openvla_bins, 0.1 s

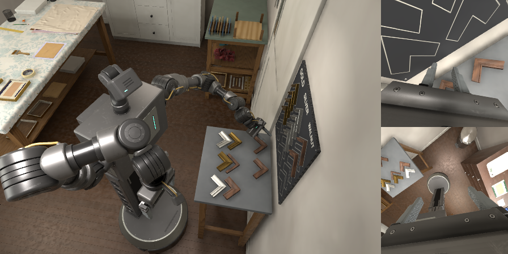R -91 216 749, 1 62 79, -49 69 -53, 110. L 449 62 1446, 74 61 28, -64 77 -1, 37. Base. Camera 2198, -1 -62 -79

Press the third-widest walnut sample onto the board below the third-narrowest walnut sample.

128 128 128 128 128 128 255 129 129 147 131 111 141 85 128 128 128
